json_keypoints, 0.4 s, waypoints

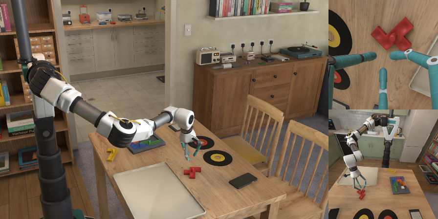R 696 -285 857, 27 22 -94, -93 30 -20, 28, tips 0 -20 199, 17 10 199, -18 10 199. Base. Camera -83 -1588 1802, 39 82 -41, 90 -43 0
{"arm": {"points": [663.1, -311.6, 969.7, 718.2, -292.2, 862.2, 673.7, -277.7, 852.7], "thumb": [0.0, -20.5, 199.2], "index": [17.3, 9.7, 199.3], "middle": [-17.9, 10.2, 199.4]}, "base": [0.0, 0.0, 0.000]}

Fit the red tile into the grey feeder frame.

{"arm": {"points": [666.5, -330.8, 955.1, 723.2, -313.1, 848.1, 679.1, -297.5, 838.1], "index": [17.4, 9.8, 199.2], "middle": [-17.2, 9.6, 199.3]}, "base": [0.0, -0.1, 0.000]}
